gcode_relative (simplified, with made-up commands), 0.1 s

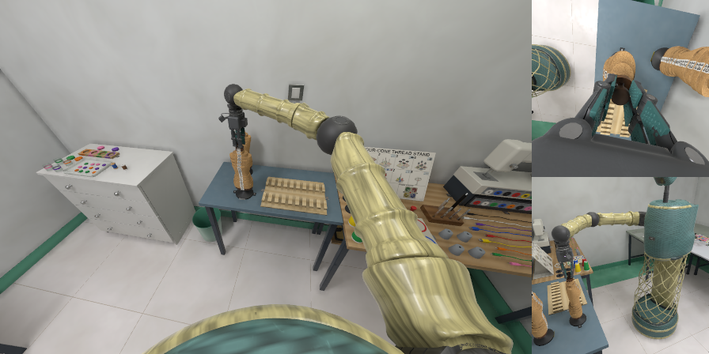R 967 -24 368, 1 1 -100, 89 -46 0, 24. Base. Head -10 40. Camera 134 -15 823, 75 -14 -64, -18 -98 0

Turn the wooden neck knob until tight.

G91 G1 X-0.1 Y-0.3 Z0.0 A0.0 B0.0 C-0.2 S36.3
